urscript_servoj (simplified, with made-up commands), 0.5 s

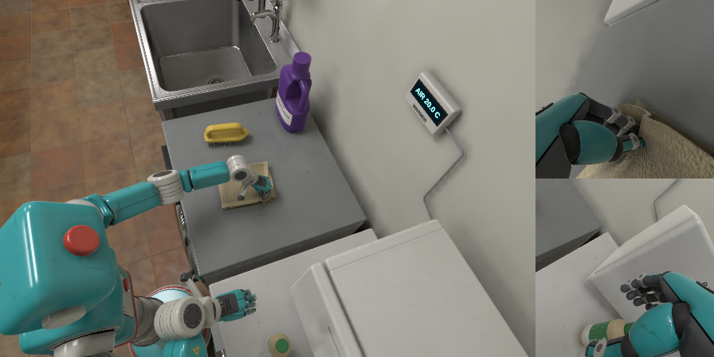R joints 116 53 -80 134 76 -94 80, 313 -106 242, 9 0 -100, 100 0 9, 52, tips 10 -1 82, 14 62 83, 2 62 83, -8 62 81, -19 62 71. L joints 63 26 -37 42 57 -56 -23, 497 205 22, 0 0 -100, -93 36 0, 0, tips 9 -25 83, 15 -34 83, 2 -33 84, -9 -28 80, -17 -30 72. Torso joints 368. Camera 301 -181 906, 23 43 -87, 94 -34 8
right: servoj([2.0163, 0.9201, -1.3880, 2.3392, 1.3332, -1.6428, 1.3939])
right: rq_move(44)
right: set_thumb([0.010, -0.001, 0.082])
right: set_index([0.014, 0.062, 0.083])
right: set_middle([0.002, 0.062, 0.083])
right: set_ring([-0.008, 0.062, 0.081])
right: set_little([-0.019, 0.062, 0.071])
left: servoj([1.0909, 0.4529, -0.6412, 0.7381, 1.0035, -0.9750, -0.3971])
left: rq_move(255)
left: set_thumb([0.009, -0.025, 0.083])
left: set_index([0.015, -0.034, 0.083])
left: set_middle([0.002, -0.033, 0.084])
left: set_ring([-0.009, -0.028, 0.080])
left: set_little([-0.017, -0.030, 0.072])
set_torso([0.368])

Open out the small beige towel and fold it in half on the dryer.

left: servoj([1.0882, 0.4825, -0.6389, 0.8034, 0.9990, -1.0136, -0.3618])
left: set_thumb([0.013, -0.054, 0.068])
left: set_index([0.013, -0.020, 0.076])
left: set_middle([0.003, -0.023, 0.078])
left: set_ring([-0.008, -0.028, 0.080])
left: set_little([-0.018, -0.030, 0.072])
